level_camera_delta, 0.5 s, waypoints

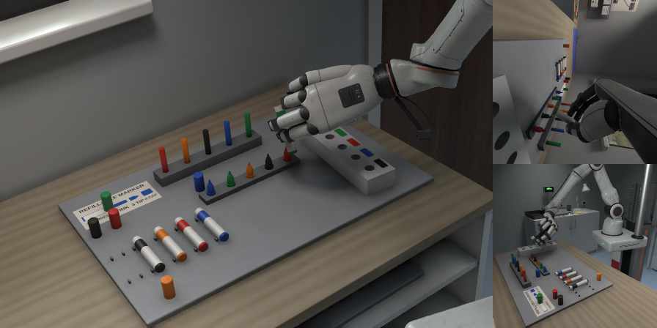R 18 729 1185, -62 52 59, -75 -15 -65, 12, tips 22 51 177, 33 85 178, 9 85 178, -14 58 86, -30 58 77. Base. Camera 858, -5 56 82, 100 9 0

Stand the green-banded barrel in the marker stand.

R574498560533516504488t500507498i500496498m500497499r500500500l500500500 B500500500
